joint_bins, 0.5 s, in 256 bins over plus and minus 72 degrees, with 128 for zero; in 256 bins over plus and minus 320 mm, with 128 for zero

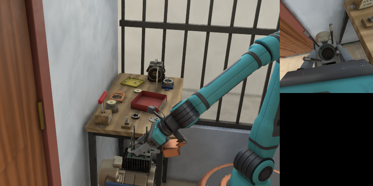R joints -26 -13 134 -53 31 -105, 582 153 31, 70 -11 -71, -16 -99 0, 71. Base. Camera 590 1138 712, 0 -91 -42, -100 -1 3

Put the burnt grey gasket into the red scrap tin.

128 127 126 132 130 123 142 128 128 128
